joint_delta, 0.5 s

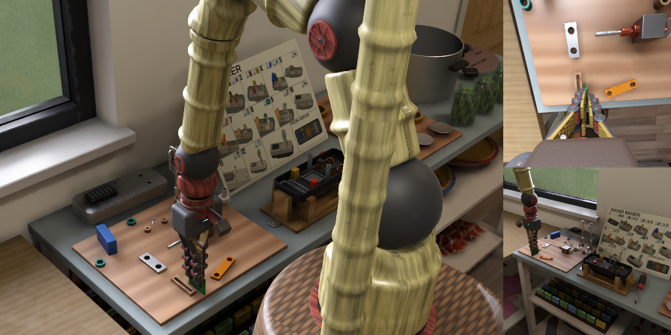R joints 11 28 45 97 1 11 -6, 476 -83 57, 0 0 -100, -10 -99 0, 3. Torso joints 377. Base. Camera -300 695 1038, 53 -64 -55, -75 -66 5

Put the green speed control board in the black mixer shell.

R511475491516499518491497 B500500500
